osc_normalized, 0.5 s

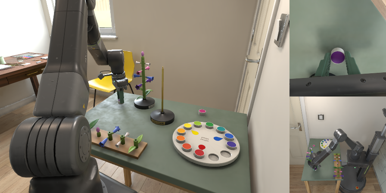R 577 255 834, 0 0 -100, 58 82 0, 31. Base. Camera -90 -311 1258, 77 48 -43, 51 -86 -3

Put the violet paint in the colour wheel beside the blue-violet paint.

[-0.389, -0.382, 0.225, 0.000, 0.000, 0.000, 0.49, 0.000, 0.000, 0.000]
